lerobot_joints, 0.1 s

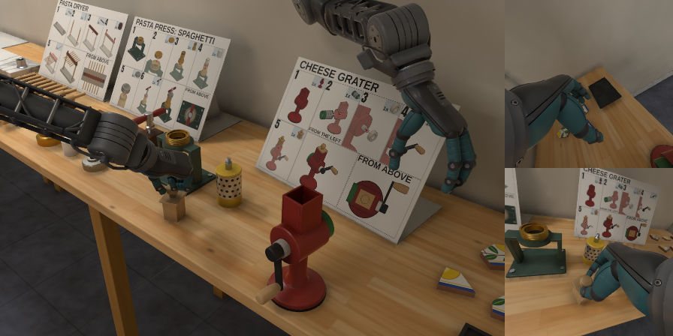R joints -18 37 -44 103 57 -39 -40, 148 -74 79, -31 14 -94, 40 91 1, 13, tips 15 27 124, 15 66 125, 6 44 74, -10 41 66. L joints 27 14 -37 83 12 -62 41, 609 81 250, -1 -17 -98, -100 -3 1, 74, tips 15 -2 125, 21 -92 126, 4 -91 125, -12 -91 122. Torso joints 689. Camera 865 -547 637, -61 60 -52, 71 71 0
{"right_j1.pos": -18.5, "right_j2.pos": 37.2, "right_j3.pos": -44.1, "right_j4.pos": 103.2, "right_j5.pos": 56.6, "right_j6.pos": -39.0, "right_j7.pos": -39.6, "right_grip.pos": 14, "right_thumb_x.pos": 14.8, "right_thumb_y.pos": 26.7, "right_thumb_z.pos": 124.1, "right_index_x.pos": 15.2, "right_index_y.pos": 66.5, "right_index_z.pos": 125.2, "right_middle_x.pos": 6.3, "right_middle_y.pos": 43.6, "right_middle_z.pos": 74.0, "right_ring_x.pos": -10.0, "right_ring_y.pos": 40.5, "right_ring_z.pos": 65.8, "left_j1.pos": 26.7, "left_j2.pos": 14.3, "left_j3.pos": -37.2, "left_j4.pos": 82.8, "left_j5.pos": 11.9, "left_j6.pos": -62.1, "left_j7.pos": 41.5, "left_grip.pos": 77, "left_thumb_x.pos": 15.3, "left_thumb_y.pos": -2.0, "left_thumb_z.pos": 124.6, "left_index_x.pos": 21.1, "left_index_y.pos": -91.7, "left_index_z.pos": 125.6, "left_middle_x.pos": 3.8, "left_middle_y.pos": -90.9, "left_middle_z.pos": 125.3, "left_ring_x.pos": -12.5, "left_ring_y.pos": -91.4, "left_ring_z.pos": 121.7, "t1.pos": 688.9}

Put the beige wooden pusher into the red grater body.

{"right_j1.pos": -18.5, "right_j2.pos": 37.1, "right_j3.pos": -44.2, "right_j4.pos": 102.9, "right_j5.pos": 56.6, "right_j6.pos": -38.8, "right_j7.pos": -39.8, "right_grip.pos": 9, "right_thumb_x.pos": 14.8, "right_thumb_y.pos": 29.9, "right_thumb_z.pos": 124.2, "right_index_x.pos": 15.2, "right_index_y.pos": 63.2, "right_index_z.pos": 125.4, "right_middle_x.pos": 6.3, "right_middle_y.pos": 43.6, "right_middle_z.pos": 74.8, "right_ring_x.pos": -10.0, "right_ring_y.pos": 39.5, "right_ring_z.pos": 65.9, "left_j1.pos": 26.6, "left_j2.pos": 14.3, "left_j3.pos": -37.2, "left_j4.pos": 82.9, "left_j5.pos": 11.9, "left_j6.pos": -62.1, "left_j7.pos": 41.5, "left_grip.pos": 77, "left_thumb_x.pos": 15.5, "left_thumb_y.pos": -1.7, "left_thumb_z.pos": 124.7, "left_index_x.pos": 21.2, "left_index_y.pos": -91.5, "left_index_z.pos": 125.6, "left_middle_x.pos": 3.8, "left_middle_y.pos": -91.4, "left_middle_z.pos": 125.6, "left_ring_x.pos": -12.4, "left_ring_y.pos": -91.6, "left_ring_z.pos": 121.7, "t1.pos": 688.9}
